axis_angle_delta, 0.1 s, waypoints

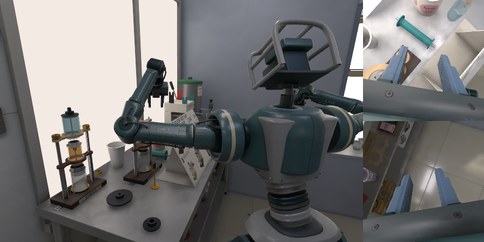R 420 -327 227, 57 0 -82, 1 -100 0, 35. L 415 413 335, 51 -1 -86, -5 -100 -1, 48. Base. Camera -559 481 508, 95 -19 -26, -20 -98 0

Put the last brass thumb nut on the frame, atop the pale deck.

right position: 0.0 0.0 0.0
left position: -0.4 7.4 -1.7; rotation: 0.21 0.83 -0.51 8.6
base: 0.0 0.0 0.0
